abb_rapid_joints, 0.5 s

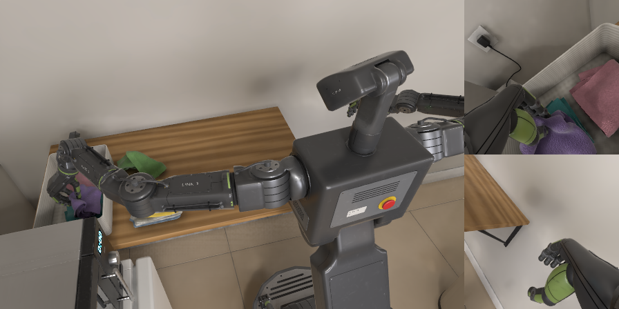R joints 56 94 -73 129 54 -27 33, 418 -313 1001, 24 9 -97, 90 36 26, 53, tips 15 13 125, 21 80 125, 4 80 125, -12 81 121, -27 83 110. L joints 71 77 -69 46 61 -73 59, 384 772 994, -1 -14 -99, -5 -99 14, 5, tips 7 -28 124, 24 -47 124, 4 -51 128, -13 -50 123, -27 -49 109. Torso joints 474. Base. Camera -444 442 1863, 68 -19 -71, -29 -95 -3
T_ROB_R: MoveAbsJ [55.8,93.5,-72.5,128.8,54.4,-27.2,32.9], vmax, fine, tool0;
T_ROB_R: g_MoveTo 52.5;
T_ROB_R: Set_thumb [15.2,12.8,124.8];
T_ROB_R: Set_index [20.8,80.4,125.2];
T_ROB_R: Set_middle [3.7,80.1,125.4];
T_ROB_R: Set_ring [-12.4,80.8,121.2];
T_ROB_R: Set_little [-27.4,83.1,109.5];
T_ROB_L: MoveAbsJ [71.0,77.4,-69.2,46.5,60.6,-72.8,59.5], vmax, fine, tool0;
T_ROB_L: g_MoveTo 5.4;
T_ROB_L: Set_thumb [7.4,-28.4,124.2];
T_ROB_L: Set_index [23.5,-46.5,124.4];
T_ROB_L: Set_middle [4.2,-50.9,127.5];
T_ROB_L: Set_ring [-13.2,-49.7,122.9];
T_ROB_L: Set_little [-27.3,-48.9,109.1];
Set_torso [474.3];
Set_base [0.0,0.0,0.0];

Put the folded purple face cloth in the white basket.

T_ROB_R: g_MoveTo 52.2;
T_ROB_R: Set_thumb [15.4,12.5,124.6];
T_ROB_R: Set_index [20.8,80.7,125.3];
T_ROB_R: Set_middle [3.6,80.1,125.6];
T_ROB_R: Set_little [-27.6,82.7,109.4];
T_ROB_L: MoveAbsJ [68.9,74.5,-69.5,39.8,61.2,-67.8,57.3], vmax, fine, tool0;
T_ROB_L: g_MoveTo 0.0;
T_ROB_L: Set_thumb [16.5,-51.8,117.5];
T_ROB_L: Set_index [19.8,-37.2,120.0];
T_ROB_L: Set_middle [4.2,-40.7,122.0];
T_ROB_L: Set_ring [-12.6,-48.0,121.8];
T_ROB_L: Set_little [-28.0,-49.2,109.0];
Set_base [-0.1,0.0,0.0];
